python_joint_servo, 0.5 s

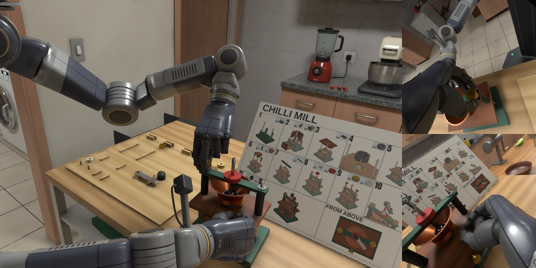R joints 66 -19 -62 99 37 -32 16, 512 -36 987, 44 80 -41, 88 -48 1, 0, tips 19 35 124, 17 55 124, 6 44 73, -10 40 64, -21 40 58. L joints 13 59 -40 62 76 -115 -89, 483 73 1065, 0 -1 -100, 63 78 -1, 18, tips 14 -29 125, 24 -62 125, 6 -63 124, -10 -43 55, -22 -42 51. Torso joints 702. Base. Camera 269 -473 1392, 31 86 -40, 94 -33 3
right.servo_j([1.145, -0.333, -1.074, 1.723, 0.654, -0.562, 0.271])
right.gripper.move(0.000)
right.move_thumb(0.019, 0.035, 0.124)
right.move_index(0.017, 0.055, 0.124)
right.move_middle(0.006, 0.044, 0.073)
right.move_ring(-0.010, 0.040, 0.064)
right.move_little(-0.021, 0.040, 0.058)
left.servo_j([0.223, 1.024, -0.693, 1.091, 1.322, -2.000, -1.553])
left.gripper.move(0.018)
left.move_thumb(0.014, -0.029, 0.125)
left.move_index(0.024, -0.062, 0.125)
left.move_middle(0.006, -0.063, 0.124)
left.move_ring(-0.010, -0.043, 0.055)
left.move_little(-0.022, -0.042, 0.051)
torso.move(0.702)
base.move(0.000, 0.000, 0.000)

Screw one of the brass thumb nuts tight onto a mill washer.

right.servo_j([1.156, -0.327, -1.087, 1.701, 0.641, -0.561, 0.276])
right.gripper.move(0.003)
right.move_thumb(0.015, 0.033, 0.124)
right.move_index(0.015, 0.060, 0.125)
right.move_ring(-0.010, 0.041, 0.064)
left.servo_j([0.495, 0.838, -0.837, 1.550, 1.160, -1.609, -0.713])
left.gripper.move(0.022)
left.move_thumb(0.015, -0.027, 0.124)
left.move_index(0.024, -0.065, 0.125)
left.move_middle(0.006, -0.064, 0.124)
left.move_ring(-0.010, -0.043, 0.056)
left.move_little(-0.021, -0.042, 0.051)
